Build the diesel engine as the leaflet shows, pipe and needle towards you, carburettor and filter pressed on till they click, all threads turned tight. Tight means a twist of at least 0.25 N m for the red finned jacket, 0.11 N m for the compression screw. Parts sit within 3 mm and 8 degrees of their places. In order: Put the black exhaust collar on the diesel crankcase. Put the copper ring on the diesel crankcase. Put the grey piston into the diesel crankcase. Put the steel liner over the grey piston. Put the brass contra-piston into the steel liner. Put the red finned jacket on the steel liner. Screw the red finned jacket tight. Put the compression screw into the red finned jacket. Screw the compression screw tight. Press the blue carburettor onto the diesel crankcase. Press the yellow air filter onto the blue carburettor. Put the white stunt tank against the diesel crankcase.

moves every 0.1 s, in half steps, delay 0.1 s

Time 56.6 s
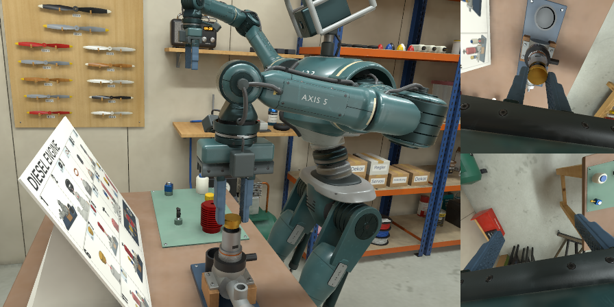C515 R467511571500600501530501405110e516467627 L504562382500600500596500529029e577520397

L500502500
L500504500
L500508500
L500510500
L500510500
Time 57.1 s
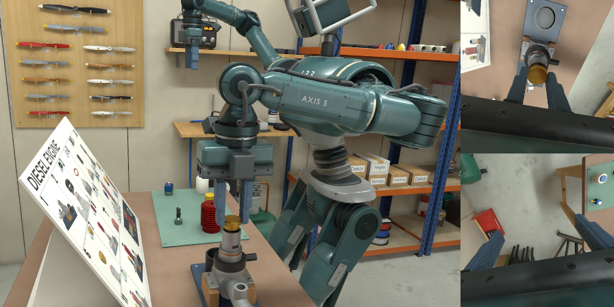C515 R468511571500600501530501405110e516467627 L504563382500600500596500529029e577520397

L500510500
L500514500
L500516498
L500500498500500500500
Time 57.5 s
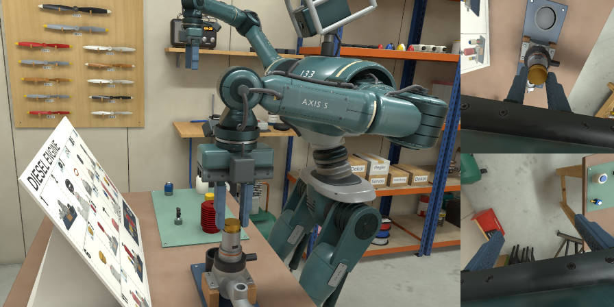C515 R468511572500600501530501405110e516467627 L504564382500600500596500529029e577521397

hold
hold
hold
hold
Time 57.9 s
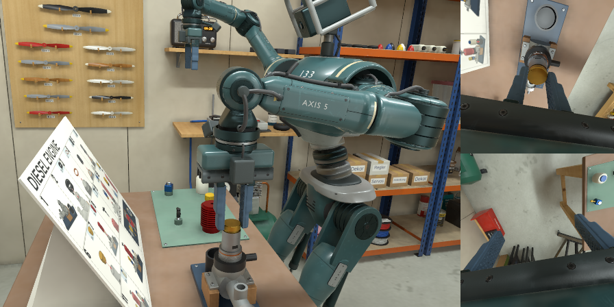C515 R467511571500600501530501405110e516467627 L504564382500600500596500529029e578521397

hold
L500504500
L502510500
L502516500
L502520500
L500524500
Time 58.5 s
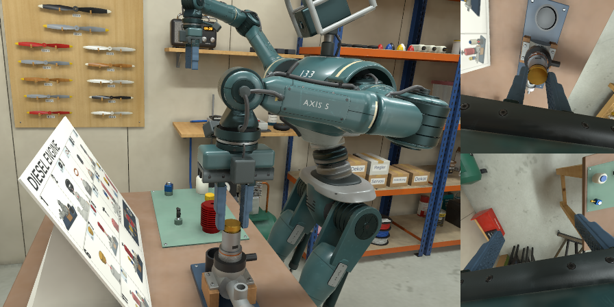C515 R468511572500600500530500405110e516467627 L504564382499600500596501529029e578521397

L500526500
L500524500
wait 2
L500518500
L500512500
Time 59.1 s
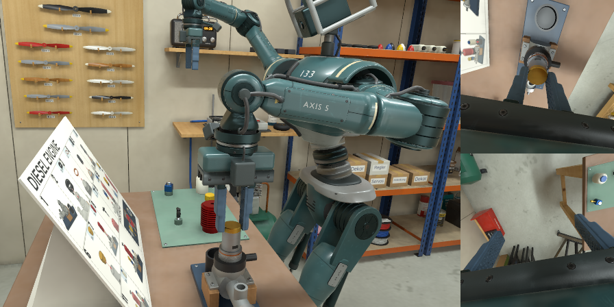C515 R468511572500600500530500405110e516467627 L504565382499600500596501529029e578521397

L500506500
L500502500
hold
L500500500
hold
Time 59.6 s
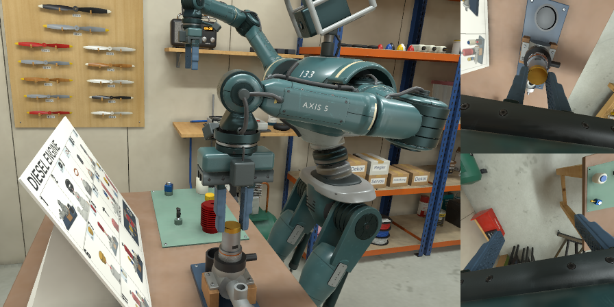C515 R468511571500600501530501405110e516467627 L504565382499600500596500529029e578521397

hold
L500502500500500500537
hold
hold
L500500500
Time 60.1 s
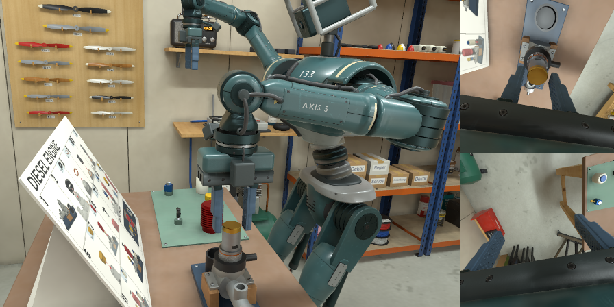C515 R468511571500600501530501405110e516467627 L504566382499600500596500529043e578521397

hold
hold
hold
hold
L498496508
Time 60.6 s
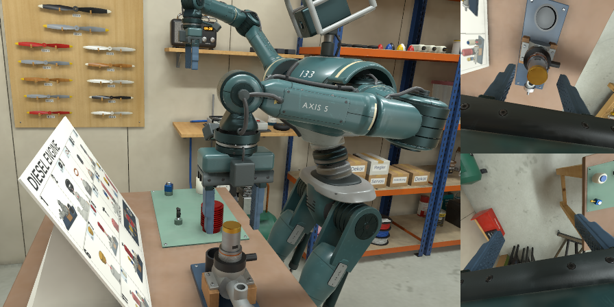C515 R468511571500600501530501405110e516467627 L505565382500600500596500529066e578521397

L497488520
L493486542
L490494563
L487504583500502498500
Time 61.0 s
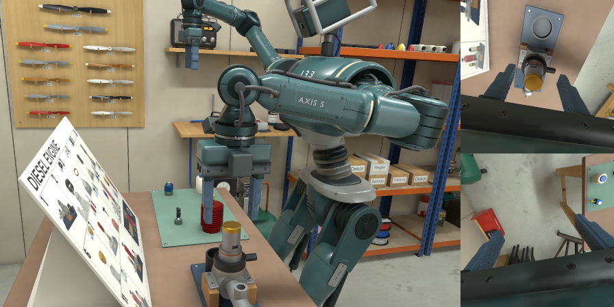C515 R468511571500600501530501405110e516467627 L503563389499600500596501529066e578521397

L486510595
L484514601
L484518601e472500503
L485522599500502500500
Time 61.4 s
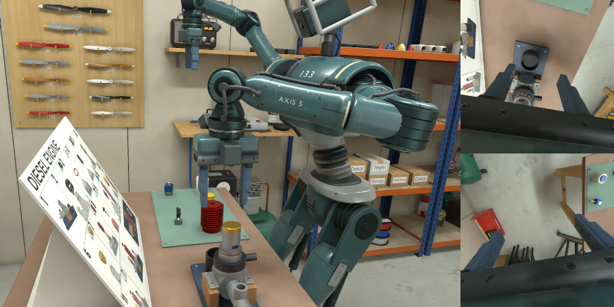C515 R468511571500600501530501405110e516467627 L500566409500600500596500528066e574522397

L485522599
L485526599
L483528599
L485530591502502500500
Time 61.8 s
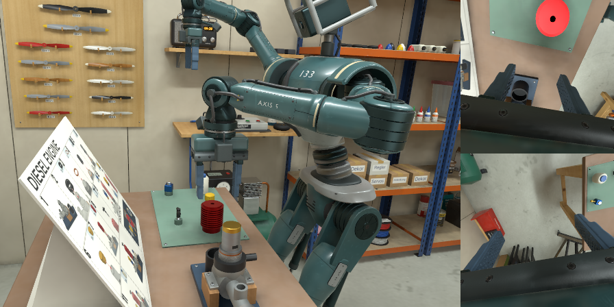C515 R468511571500600501530501405110e516467627 L497571431500600499596500527066e566524399

L489530576
L492528556
L495528536e477508511
L497520520e488502505
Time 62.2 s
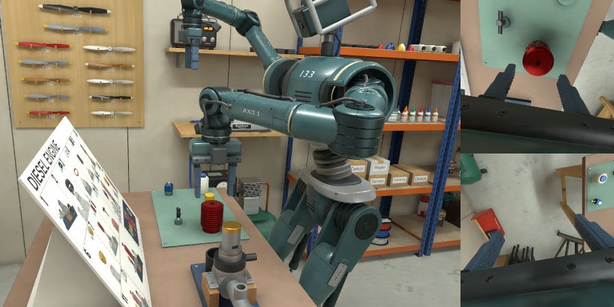C515 R468511571500600501530501405110e516467627 L494577446500600500596500526066e556527402

L498508508
L500502500
hold
hold
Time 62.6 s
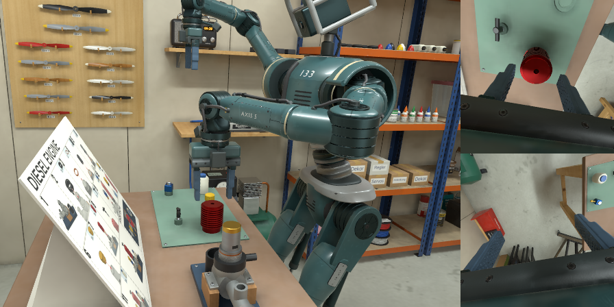C515 R468511571500600501530501405110e516466627 L494579448500600500596500526066e554528403

hold
L498506500
L499514498
L499524498
L500532498
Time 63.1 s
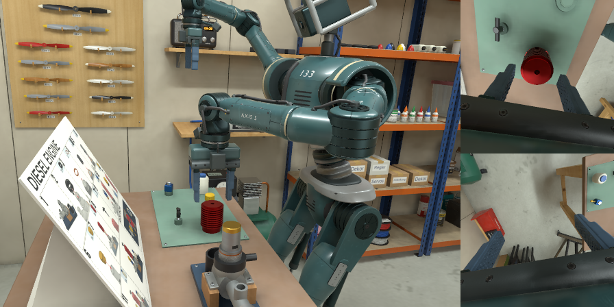C515 R468511571500600501530501405110e516466627 L494581447500600500596500526066e555528403

L500532500
L500528500
L500522500
L500514500
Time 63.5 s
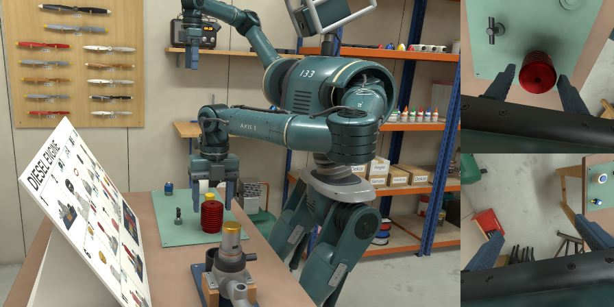C515 R467511571500600501530501405110e516466627 L493587447500600500596500527066e555531403

hold
L500502500
hold
hold
L500500500500500500460
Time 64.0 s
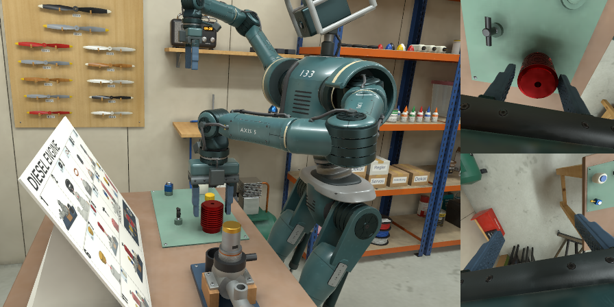C515 R468511571500600501530501405110e516466627 L493589447500600500596500527066e555532403

L500500500500500500460
L500500500500500500460
L500500500500500500460
L500498500500500500490
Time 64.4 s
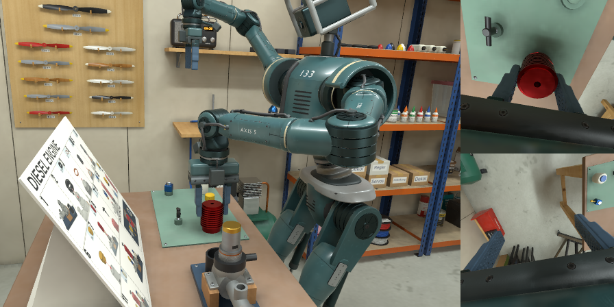C515 R468511571500600501530501405110e516466627 L493589447500600500596500527052e555532403

L500486498500500500490
L501470494500500500490
L503456480
L505448464
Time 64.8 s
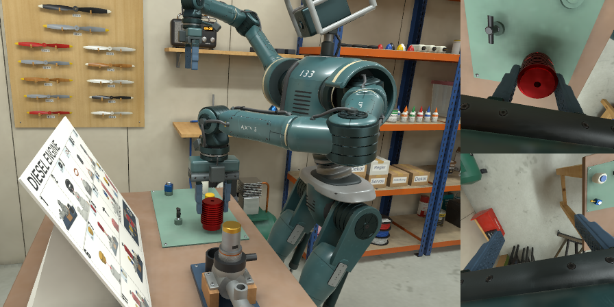C515 R467511571500600501530501405110e516466627 L494586447500600500596500527052e555531403

L508440446
L509434432
L512434422
L513438419
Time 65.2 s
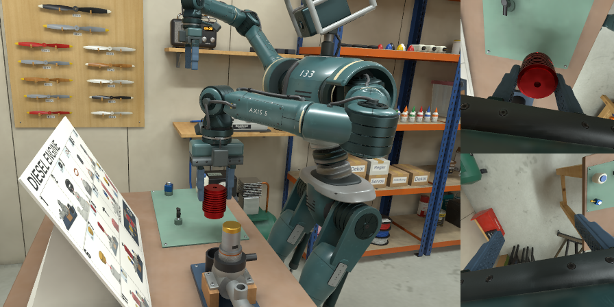C515 R467511571500600501530501405110e516466627 L495573436500600500596500526052e562526400

L513442419e536472489
L513446417
L514450413
L514454411
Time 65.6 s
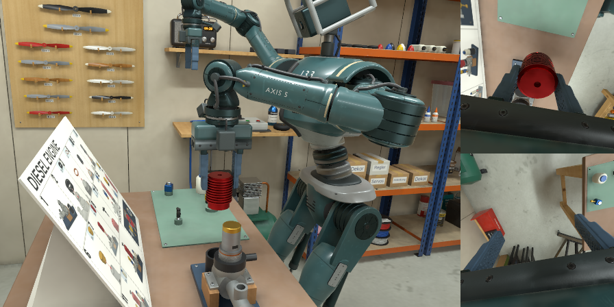C515 R468511571500600501530501405110e516467627 L498561418500600500596500526052e570520398

L513458408
L513462408
L513472417
L513482425
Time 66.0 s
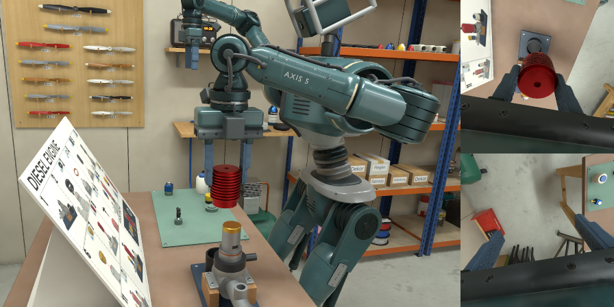C515 R468511571500600501530501405110e516467627 L502551398500600501596500526052e574518397

L510494437
L507504448
L504514470498500500500
L503520488
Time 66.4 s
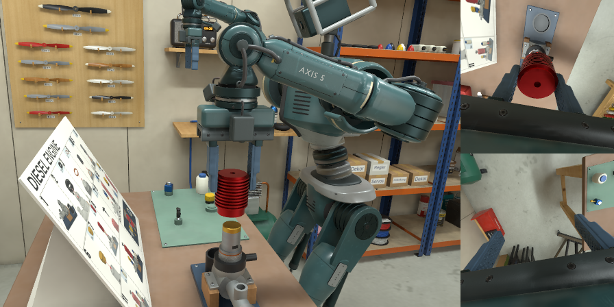C515 R468511571500600501530501405110e516467627 L504550384500600501596500526052e574518397

hold
L500504500
hold
hold
hold
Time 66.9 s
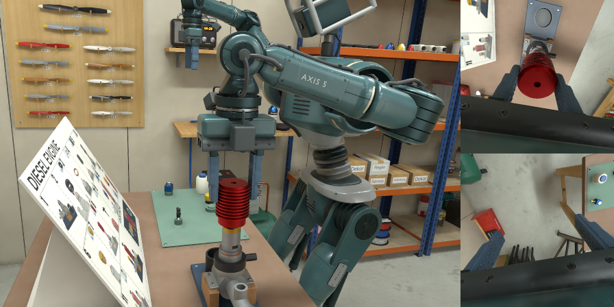C515 R467511571500600501530501405110e516467627 L504552383500600500596500526052e575519397

L500502500
L500506500
L500508500
L500510502
L500512502
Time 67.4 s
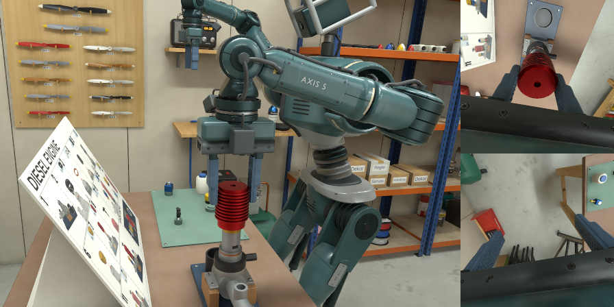C515 R467511571500600501530501405110e516467627 L504554383500600500596500526052e575519397

L500512500
L500510500
L500510500
L500510500
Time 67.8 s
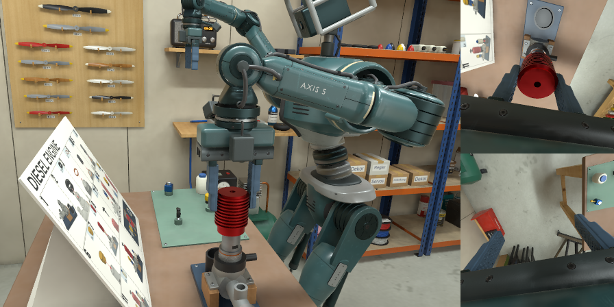C515 R468511571500600501530501405110e516467627 L504556383500600500596500526052e576520397

L500510500
L500512500
L500512500
L500510500
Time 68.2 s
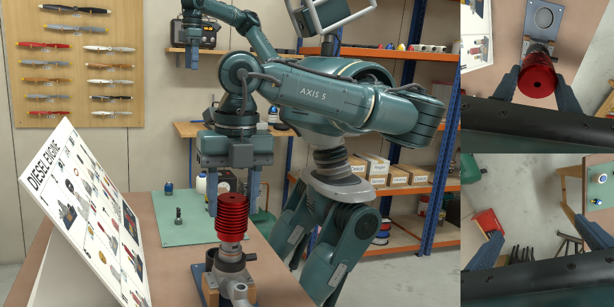C515 R467511571500600501530501405110e516467627 L504559383500600500596500526052e576520397

L502510500
L502510500
L500512500
L500512500
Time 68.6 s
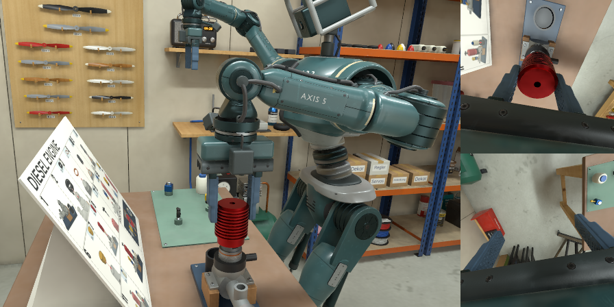C515 R468511571500600501530501405110e516467627 L504561383500600500596500526052e577521397

L500510500
L500510500e505494497
L500510500
L500510500
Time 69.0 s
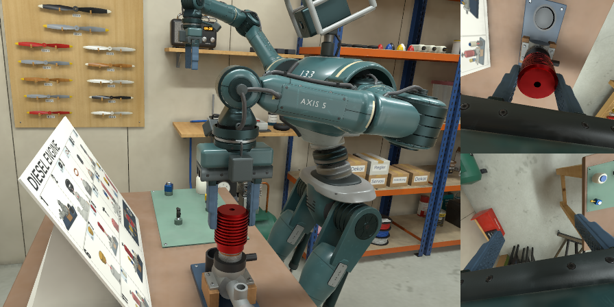C515 R468511571500600501530501405110e516467627 L504564383500600500596500526052e577521397

L500512500
L500512500
L500516500
L500500500
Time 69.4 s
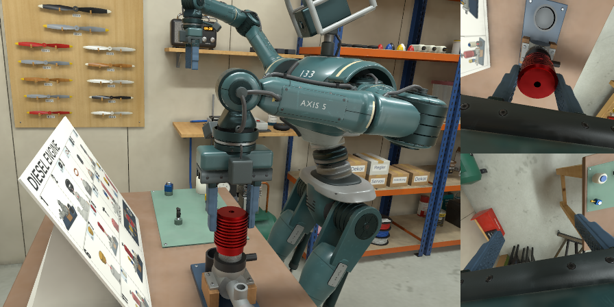C515 R468511572500600500530500405110e516467627 L504565383500600500596500526052e577521397

hold
hold
hold
hold
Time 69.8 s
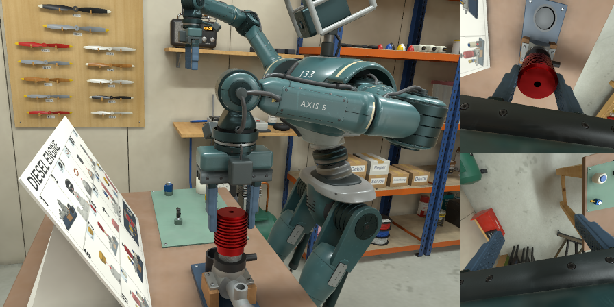C515 R468511571500600501530501405110e516467627 L504565383500600500596500526052e577521397

hold
L500502500
hold
L500504500
hold
L500504500
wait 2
L502504500501500502500
L502502499503500505500
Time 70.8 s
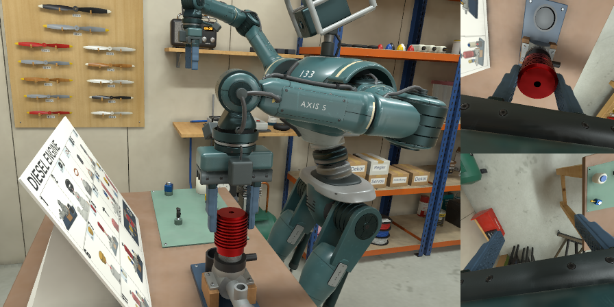C515 R468511572500600501530501405110e516467627 L504565383500600500596500526052e577521397

L500502498503500503500
L500506500
L500510500500500500500
L500514500
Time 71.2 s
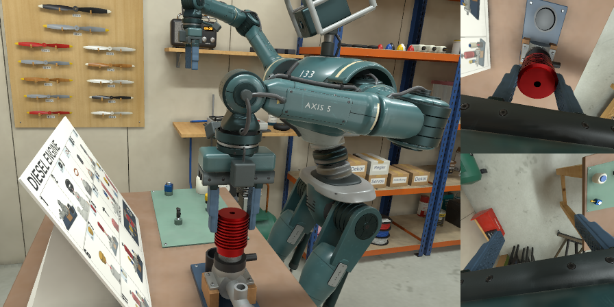C515 R468511572500600501530501405110e516467627 L504565382498600502596502526052e578521397

L500500500
hold
hold
hold
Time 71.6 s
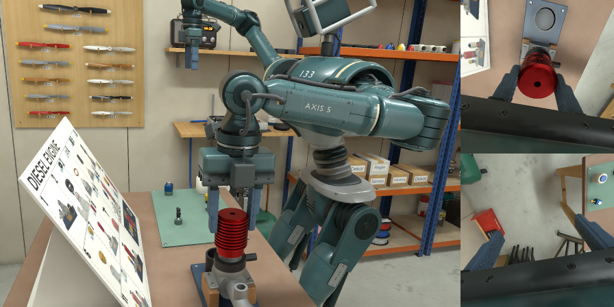C515 R467511571500600501530501405110e516467627 L504566382498600502596501526052e579521397

hold
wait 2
L500502500
hold
L500504500
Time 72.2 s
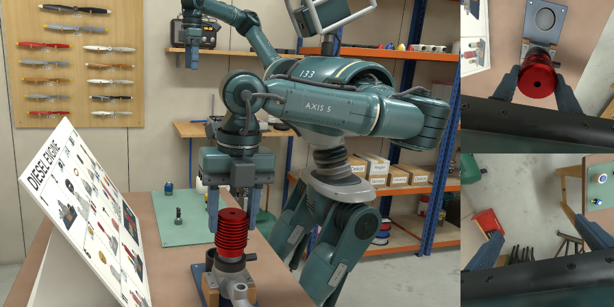C515 R468511571500600501530501405110e516467627 L504565382498600502596502526052e579521397

L500504500
hold
hold
hold
L500500500500546502500
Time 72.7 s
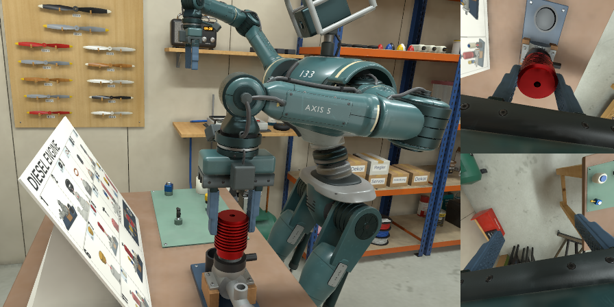C515 R467511571500600501530501405110e516467627 L504566382498600502596502526052e579521397

L500500500500594502500
L500500500498610501500
L500500500497610503500
L500500498499612506500
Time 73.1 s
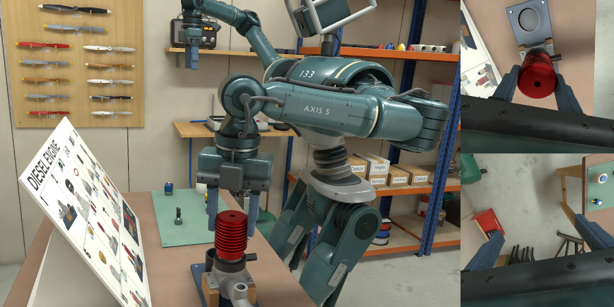C515 R467511571500600501530501405110e516467627 L504567383499600503596502473052e578522397

L500500498499606506500e509494498
L500500498499580506500
L500500498500554506500
L500500498501540504500
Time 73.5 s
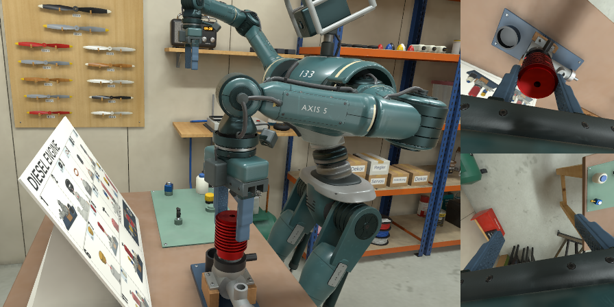C515 R467511572500600501530501405110e516467627 L504567383500600502553502415052e578521397

L500500498501536504500
L500500498501536504500
L502500499501542504500
L502500499501568504500
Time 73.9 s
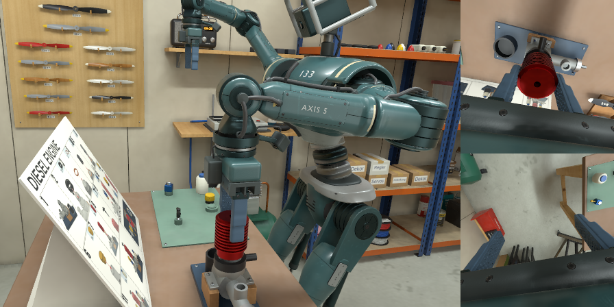C515 R467511572500600501530501405110e516467627 L504567383500600501526501403052e578522397

L502502499501594504500
L502502499501608504500
L501502496501610504500
L501502496501610504500e504496499
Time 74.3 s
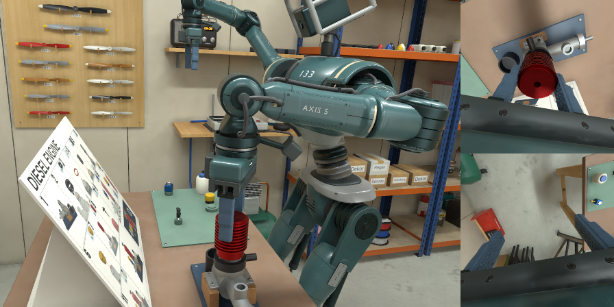C515 R467511572500600501530500405110e516467627 L504567383499600501463501407052e578522397

L501502496499612504500
L501502496499612504500
L501502496499612504500
L501502496499612506500
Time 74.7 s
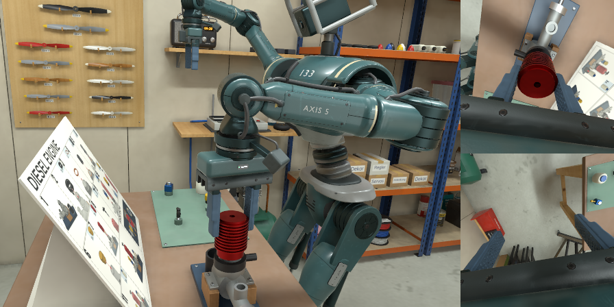C515 R467511572500600501530500405110e516466627 L504567383499600503406500465052e578522397

L499502496499610506500
L499502496498610508500e507494498
L499502496498612508500
L499502496500612508500
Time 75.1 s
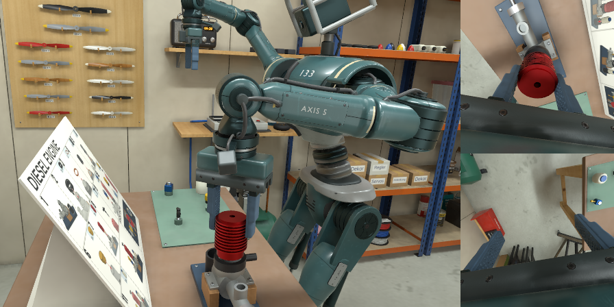C515 R468511572500600501530500405110e516466627 L505567383500600502411499545052e577522397

L499502496500604508500
L499500496502564509500
L499500498502524507500
hold
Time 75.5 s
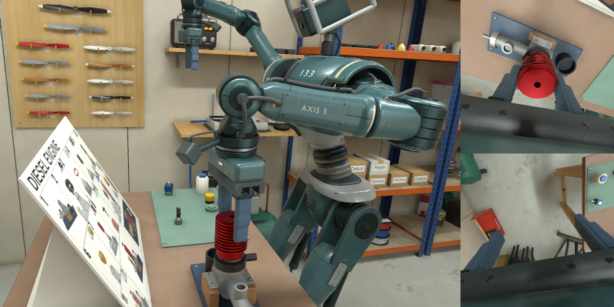C515 R467511572500600500530500405110e516466627 L505567383500600501461499592052e578522397

hold
L500500500500500500500
hold
hold
hold
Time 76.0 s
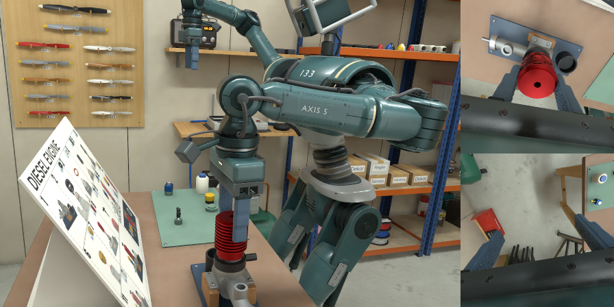C515 R467511571500600501530501405110e516466627 L505567383500600501463499593052e578522397

L500500498500500500510
hold
hold
hold
L500500502502496500500
